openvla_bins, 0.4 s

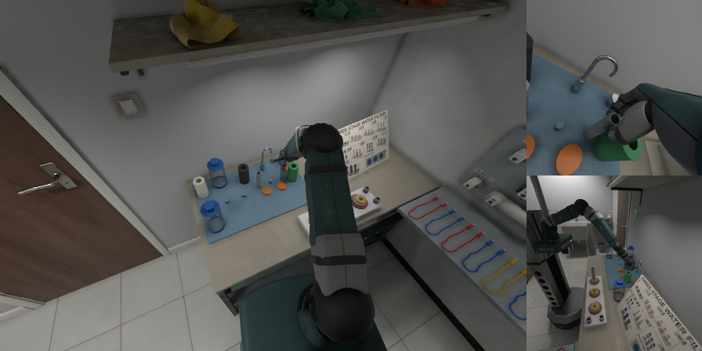R 104 -50 1075, 0 66 75, -4 -75 66, 17, tips 16 32 124, 24 64 125, 7 63 125. Base. Head -10 49. Camera 893, 0 -66 -75

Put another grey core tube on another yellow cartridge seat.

128 126 125 128 128 128 6 128 127 128 128 127 128 128 128 128 128 128 128 128 128
